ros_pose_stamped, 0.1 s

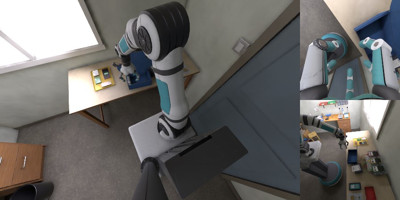R 537 68 1068, 0 0 -100, -7 -100 0, 84, tips 0 -50 147, 48 -16 146, 30 40 146, -29 41 147, -48 -15 146. Base. Camera 0 159 1696, 42 -21 -89, -44 -90 0
pose: {position: {x: 0.5368, y: 0.0676, z: 1.0682}, orientation: {x: -0.999, y: 0.034, z: 0.002, w: 0.001}}
gripper: {position: 0.0842}
thumb: {thumb_x: 0.0000, thumb_y: -0.0500, thumb_z: 0.1468}
index: {index_x: 0.0477, index_y: -0.0157, index_z: 0.1465}
middle: {middle_x: 0.0296, middle_y: 0.0404, middle_z: 0.1465}
ring: {ring_x: -0.0295, ring_y: 0.0405, ring_z: 0.1465}
little: {little_x: -0.0480, little_y: -0.0153, little_z: 0.1464}
base: {forward: 0.0000, left: 0.0000, turn_left: 0.000}

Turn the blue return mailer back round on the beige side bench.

finished: true
